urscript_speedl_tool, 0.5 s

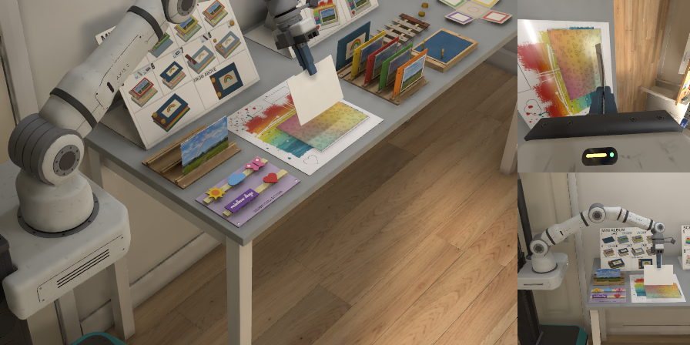R 138 1127 1740, 41 83 -39, 61 -56 -56, 3. Base. Camera 1286, 1 64 77, 100 -1 0

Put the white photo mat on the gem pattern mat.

speedl(in_tool([0.041, -0.023, 0.083, -0.16, 0.01, -0.01]), a=5)
rq_move(254)
set_base([0.000, 0.000, 0.000])
